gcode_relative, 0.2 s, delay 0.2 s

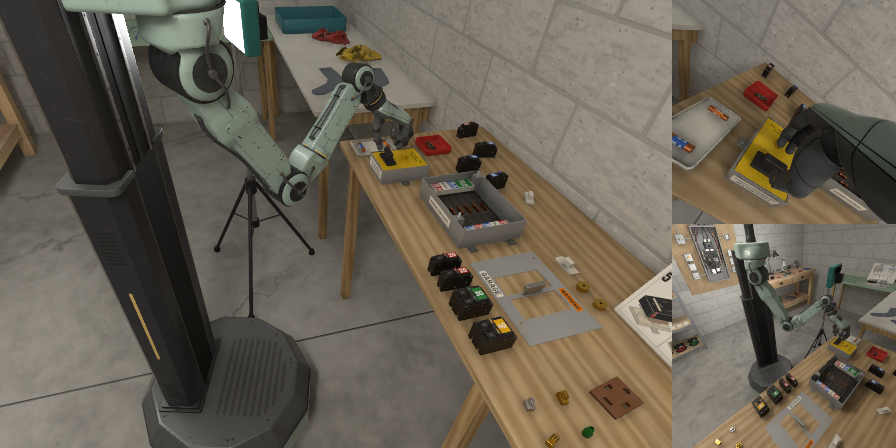R 515 396 110, 2 2 -100, 95 30 2, 39, tips 19 27 148, 31 86 149, 9 85 150, -13 50 75. Base. Camera 341 -741 735, 1 76 -65, 100 2 4

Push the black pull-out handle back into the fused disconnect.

G91 G1 X-10.0 Y-2.8 Z31.0 A0.9 B-3.0 C0.0 S72.6
M100 (thumb) -0.1 -6.9 0.5
M100 (index) 0.0 7.2 0.5
M100 (middle) 0.0 6.6 0.0
